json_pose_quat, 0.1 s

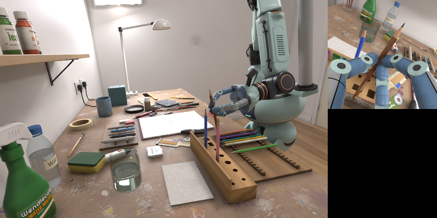R 428 409 149, 98 14 -17, 12 -99 -10, 4, tips 0 -15 148, 7 3 146, -7 3 146. Base. Camera 669 903 328, -16 -94 -30, -98 19 -7
{"arm": {"position": [0.428, 0.409, 0.149], "rotation": [0.078, -0.766, -0.013, -0.638], "gripper": 0.004, "thumb": [0.000, -0.015, 0.148], "index": [0.007, 0.003, 0.146], "middle": [-0.007, 0.003, 0.146]}, "base": [0.000, 0.000, 0.000]}

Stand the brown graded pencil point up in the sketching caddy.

{"arm": {"position": [0.444, 0.406, 0.148], "rotation": [0.006, -0.711, 0.001, -0.703], "gripper": 0.000, "thumb": [0.000, -0.006, 0.145], "index": [0.001, -0.004, 0.141], "middle": [-0.001, -0.004, 0.142]}}
